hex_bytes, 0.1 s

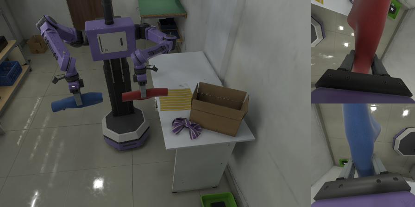R -422 743 832, 7 98 -20, -31 21 93, 50. L -80 763 912, 6 95 -30, 20 -31 -93, 50. Base. Camera 1102, -1 68 73, 100 1 0

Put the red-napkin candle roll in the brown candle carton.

80080080080080080093F80080080080080080093D837800800
